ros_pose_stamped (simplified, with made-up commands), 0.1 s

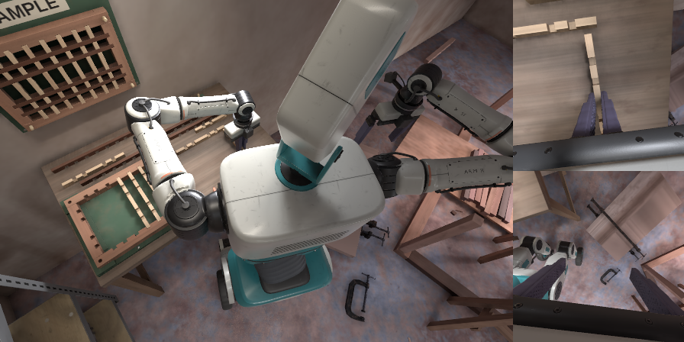R 225 -370 1039, 0 0 -100, 0 -100 0, 128. L 410 35 832, 1 0 -100, 43 -90 1, 11. Base. Camera -162 194 1729, 45 -19 -87, -24 -97 9
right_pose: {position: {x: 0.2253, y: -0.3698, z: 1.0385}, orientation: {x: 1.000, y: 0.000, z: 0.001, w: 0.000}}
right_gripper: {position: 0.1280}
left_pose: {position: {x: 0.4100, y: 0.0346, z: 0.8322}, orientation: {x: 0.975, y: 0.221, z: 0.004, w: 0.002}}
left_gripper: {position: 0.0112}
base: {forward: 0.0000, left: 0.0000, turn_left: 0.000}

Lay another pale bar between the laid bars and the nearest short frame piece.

right_pose: {position: {x: 0.2251, y: -0.3698, z: 1.0386}, orientation: {x: 1.000, y: 0.000, z: 0.001, w: 0.000}}
left_pose: {position: {x: 0.4022, y: 0.0565, z: 0.8623}, orientation: {x: 0.975, y: 0.221, z: 0.002, w: 0.001}}
left_gripper: {position: 0.0002}
